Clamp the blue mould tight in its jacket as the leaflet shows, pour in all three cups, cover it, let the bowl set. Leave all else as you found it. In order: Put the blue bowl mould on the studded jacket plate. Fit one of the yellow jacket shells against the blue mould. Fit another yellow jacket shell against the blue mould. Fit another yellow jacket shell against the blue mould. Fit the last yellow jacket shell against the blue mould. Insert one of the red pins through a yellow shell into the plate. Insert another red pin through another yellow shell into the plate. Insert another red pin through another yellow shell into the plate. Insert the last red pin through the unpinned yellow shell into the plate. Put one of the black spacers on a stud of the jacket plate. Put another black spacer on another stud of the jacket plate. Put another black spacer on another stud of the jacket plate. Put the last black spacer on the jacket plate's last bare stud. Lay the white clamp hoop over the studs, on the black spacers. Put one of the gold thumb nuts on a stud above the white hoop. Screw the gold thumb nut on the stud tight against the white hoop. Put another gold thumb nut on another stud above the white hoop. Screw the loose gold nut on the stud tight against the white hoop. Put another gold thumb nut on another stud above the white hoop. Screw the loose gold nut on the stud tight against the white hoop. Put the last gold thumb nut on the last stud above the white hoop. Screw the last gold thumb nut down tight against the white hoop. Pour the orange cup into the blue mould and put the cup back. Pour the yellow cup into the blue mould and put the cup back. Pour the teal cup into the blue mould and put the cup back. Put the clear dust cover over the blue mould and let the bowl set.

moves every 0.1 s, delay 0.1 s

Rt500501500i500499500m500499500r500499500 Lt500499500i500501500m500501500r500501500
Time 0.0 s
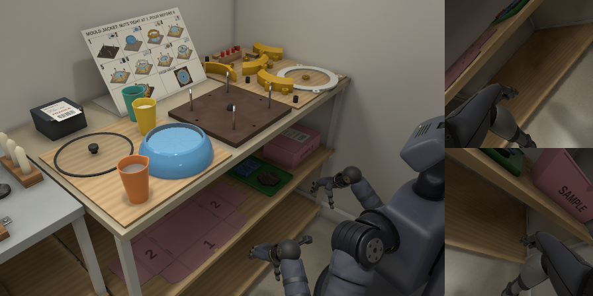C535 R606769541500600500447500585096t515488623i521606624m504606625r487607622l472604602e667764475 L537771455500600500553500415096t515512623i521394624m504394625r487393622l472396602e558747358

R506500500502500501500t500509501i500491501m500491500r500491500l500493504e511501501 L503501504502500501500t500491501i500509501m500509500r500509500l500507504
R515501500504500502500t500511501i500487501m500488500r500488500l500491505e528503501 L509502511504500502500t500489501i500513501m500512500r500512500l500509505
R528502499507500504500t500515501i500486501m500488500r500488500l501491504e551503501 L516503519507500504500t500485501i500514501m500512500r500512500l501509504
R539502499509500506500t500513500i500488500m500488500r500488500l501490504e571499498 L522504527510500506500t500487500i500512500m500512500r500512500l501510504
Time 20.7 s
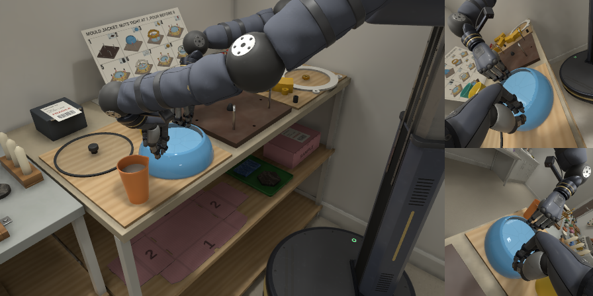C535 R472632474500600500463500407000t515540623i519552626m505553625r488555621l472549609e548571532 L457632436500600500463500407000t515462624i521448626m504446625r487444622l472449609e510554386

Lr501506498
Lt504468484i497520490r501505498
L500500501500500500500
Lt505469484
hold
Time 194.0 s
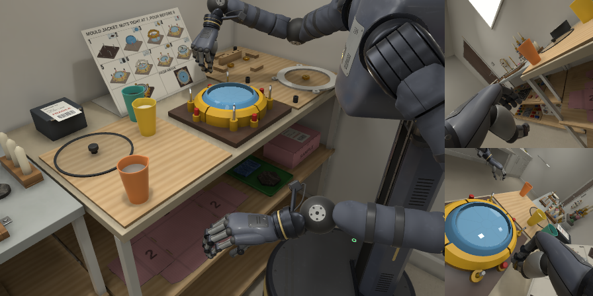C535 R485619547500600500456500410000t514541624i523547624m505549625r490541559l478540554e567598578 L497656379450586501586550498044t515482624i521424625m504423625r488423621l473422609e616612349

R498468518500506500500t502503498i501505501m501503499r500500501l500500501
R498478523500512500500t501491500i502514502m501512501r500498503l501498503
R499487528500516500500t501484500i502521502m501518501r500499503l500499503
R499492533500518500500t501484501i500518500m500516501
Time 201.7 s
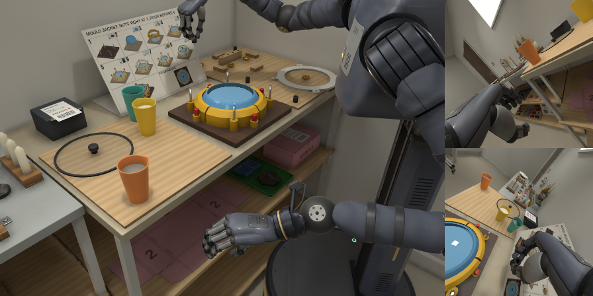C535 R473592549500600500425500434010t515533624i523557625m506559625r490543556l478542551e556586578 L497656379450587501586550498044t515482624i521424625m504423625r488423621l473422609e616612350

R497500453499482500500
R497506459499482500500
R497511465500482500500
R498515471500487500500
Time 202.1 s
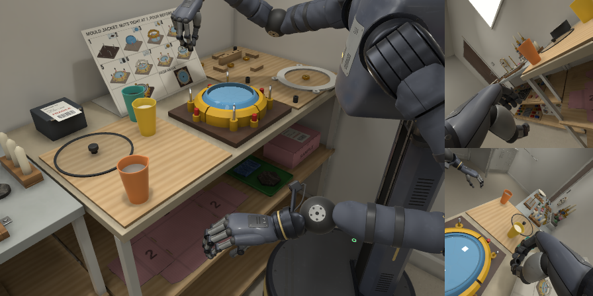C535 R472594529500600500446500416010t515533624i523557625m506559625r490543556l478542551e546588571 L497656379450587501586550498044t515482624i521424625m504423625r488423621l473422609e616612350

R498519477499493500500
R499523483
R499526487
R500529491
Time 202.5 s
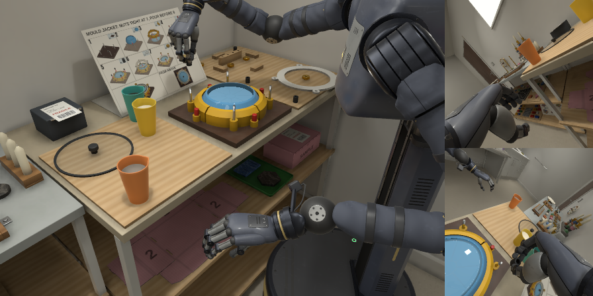C535 R471602520500600500455500411010t515533624i523557625m506559625r490543556l478542551e543592566 L497656379450587501586550498044t515482624i521424625m504423625r488423621l473422609e616612350

R500530494
R500528497
R500523499
R500513500
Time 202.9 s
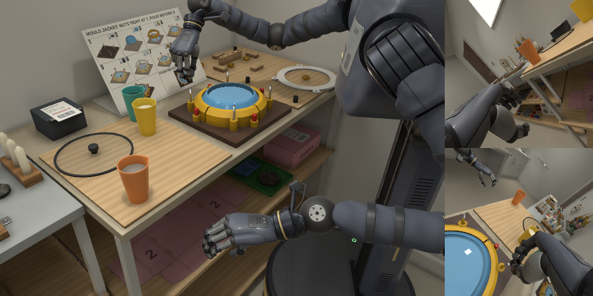C535 R471615517500600500455500411010t515533624i523557625m506559625r490543556l478542551e546598565 L497656379450587501586550498044t515482624i521424625m504423625r488423621l473422609e616612350

hold
Rt502512496
hold
hold
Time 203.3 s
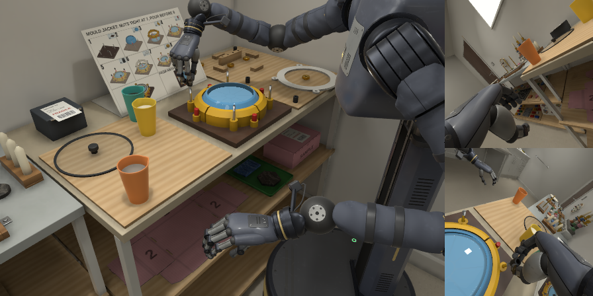C535 R471617517500600500455500411010t515533624i523557625m506559625r490543556l478542551e547600564 L497656379450587501586550498044t515482624i521424625m504423625r488423621l473422609e616612350

hold
R500500500
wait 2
R500504499
R501507498
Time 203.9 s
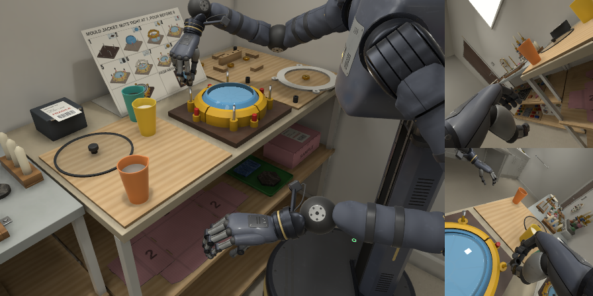C535 R471617517500600500455500411010t515533624i523557625m506559625r490543556l478542551e547600564 L497656379450587501586550498044t515482624i521424625m504423625r488423621l473422609e616612350

R501508499
R500507500
R500505500
hold
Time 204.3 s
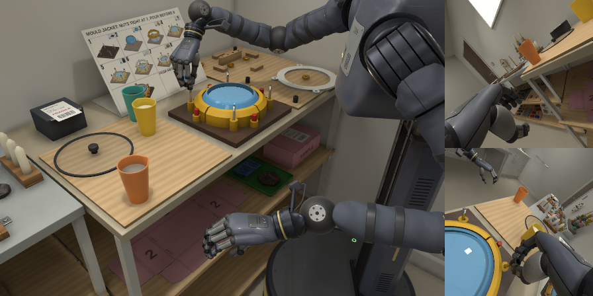C535 R471620517500600500455500411010t515533624i523557625m506559625r490543556l478542551e548601564 L497656379450587501586550498044t515482624i521424625m504423625r488423621l473422609e616612350

hold
hold
R500507500
R500513500
R500517500
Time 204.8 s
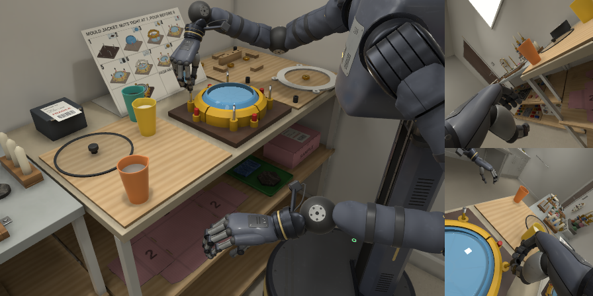C535 R471622517500600500455500411010t515533624i523557625m506559625r490543556l478542551e548602564 L497656379450587501586550498044t515482624i521424625m504423625r488423621l473422609e616612350

R500517500t501509497i499496498m500495498
R500517500t500503499i500499499m500498499
R500514500t500499500i500501500m500501500
R501509500t500498500i500502500m500502500
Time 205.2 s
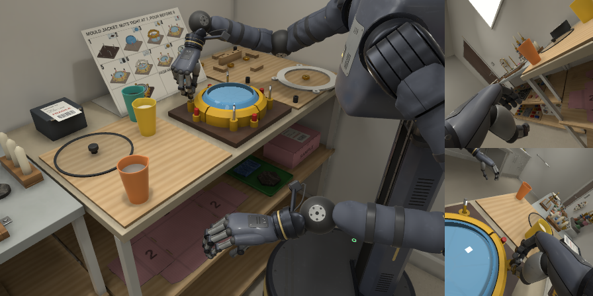C535 R471629517500600500455500411011t515533624i523557625m506559625r490543556l478542551e550604563 L497656379450587501586550498044t515482624i521424625m504423625r488423621l473422609e616612350

Rt500497500i500503500m500503500
Rt500496500i500504500m500504500
Rt500495500i500508500m500506500r500500503l500499501
Rt500498500r500499503l501498505
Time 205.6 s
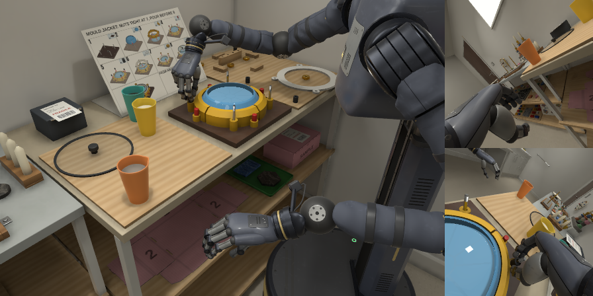C535 R471631517500600500455500411017t515529624i523560625m506562625r490543556l478542551e551605563 L497656379450587501586550498044t515482624i521424625m504423625r488423621l473422609e616612350

R500498500r500498507l500499504
R500488500r500499504l500499503
R500476501t500497500i500503500m500503500l500500502
R501468505500502500500r500500502
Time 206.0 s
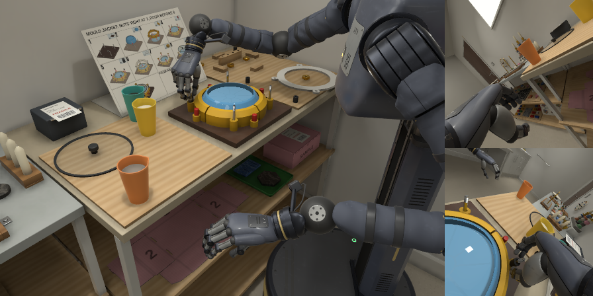C535 R471629517500600500455500411025t515527624i523567625m506567625r490541562l478540556e551605563 L497656379450587501586550498044t515482624i521424625m504423625r488423621l473422609e616612350

R503467511500504500500m500502500l501500502
R506479524500510500500r500500502
R509494537500516500500r500500502l500500502
R512503544500518499500
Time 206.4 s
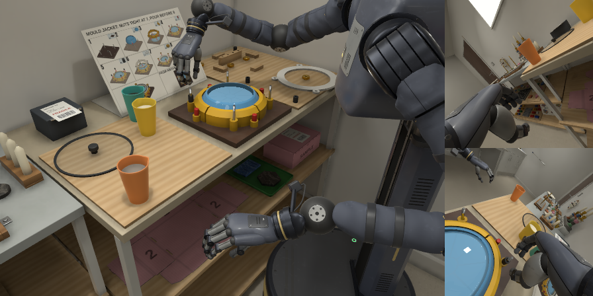C535 R472617522500600500448500415030t515524624i523570625m506570625r490541564l479540558e551600567 L497656379450587501587550498044t515482624i521424625m504423625r488423621l473422609e616612350

R513504545500518500500l500500501
R512504545500519500500r500499501
R512504545500519500500l501499501
R512504545500519500500
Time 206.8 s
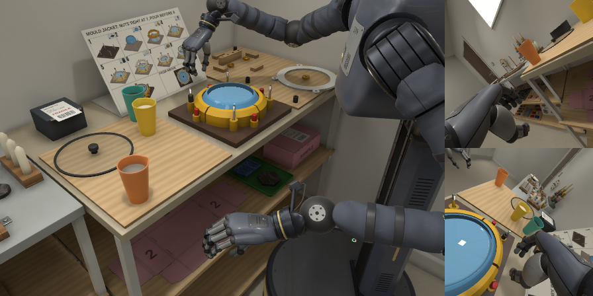C535 R478619542500600500426500433030t515524624i523570625m506570625r490541565l478540559e565599577 L497656379450587501586550498044t515482624i521424625m504423625r488423621l473422609e616612350

R512504545500519500500
R512504545500519499500
R512504545500519499500
R511504545501519500500
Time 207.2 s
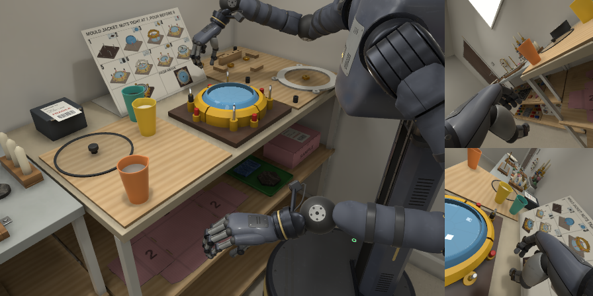C535 R483620559500600499412499453030t515524624i523570625m506570625r490540566l479539560e579595583 L497656379450587501586550498044t515482624i521424625m504423625r488423621l473422609e616612350

R511504545501519500500e525484510
R512504545500519500500
R512504545500519500500
R512504545501519500500
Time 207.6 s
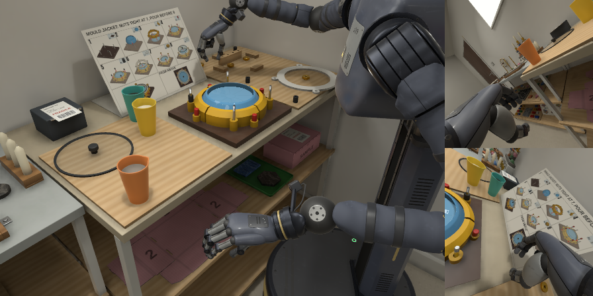C535 R488622582500600499401500484030t515524624i523570625m506570625r490540566l479539560e590589587 L497656379450587501586550498044t515482624i521424625m504423625r488423621l473422609e616612350

R512504545501518500500
R512504545500518500500
R512504545500519500500
R512504545500519500500
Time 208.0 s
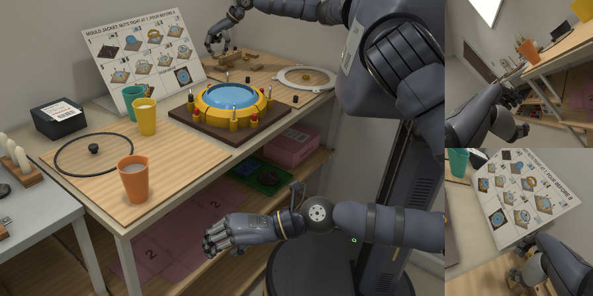C535 R494624601500600499401500513030t515524624i523570625m506570625r490540566l479539560e596584589 L497656379450587501586550498044t515482624i521424625m504423625r488423621l473422609e616612350

R511504545501519500500
R511504545501519499500
R512504545500519499500
R512504545500519500500
